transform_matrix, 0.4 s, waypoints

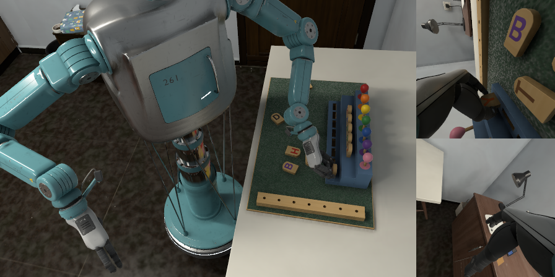R 367 -406 237, 0 0 -100, 100 0 0, 96, tips 15 -12 123, 21 106 124, 4 106 125. L 449 315 52, 53 53 -66, -70 72 1, 20, tips 16 -23 124, 15 -71 125, 6 -45 65. Camera 861 -284 1086, -58 25 -77, 52 84 -12
right matrix: -0.001 1.000 0.000 0.367 1.000 0.001 0.000 -0.406 0.000 0.000 -1.000 0.237; gripper: 0.096; thumb: 0.015 -0.012 0.123; index: 0.021 0.106 0.124; middle: 0.004 0.106 0.125
left matrix: -0.478 -0.698 0.533 0.449 -0.453 0.716 0.531 0.315 -0.752 0.012 -0.659 0.052; gripper: 0.020; thumb: 0.016 -0.023 0.124; index: 0.015 -0.071 0.125; middle: 0.006 -0.045 0.065

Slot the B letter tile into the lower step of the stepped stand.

right matrix: -0.002 1.000 0.000 0.367 1.000 0.002 0.000 -0.406 0.000 0.000 -1.000 0.237
left matrix: -0.478 -0.698 0.533 0.444 -0.453 0.716 0.531 0.312 -0.753 0.012 -0.658 0.063; gripper: 0.022; index: 0.015 -0.074 0.125
